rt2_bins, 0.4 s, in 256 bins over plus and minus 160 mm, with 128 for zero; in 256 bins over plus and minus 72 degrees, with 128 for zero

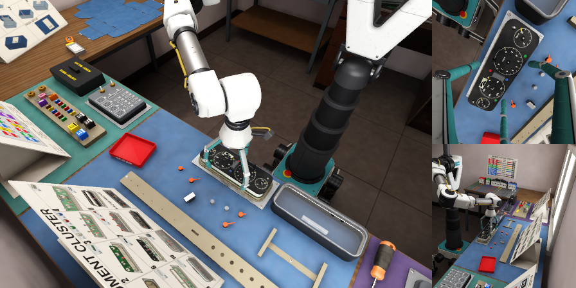R 463 -149 53, 0 0 -100, 100 2 0, 127, tips 0 -70 200, 61 35 200, -61 35 200. Base. Camera 811 62 684, -49 -38 -79, -62 78 0

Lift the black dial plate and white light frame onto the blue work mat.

0 128 128 118 128 128 128 69 128 128 128 128 128 128 128 128 128 128 128 128
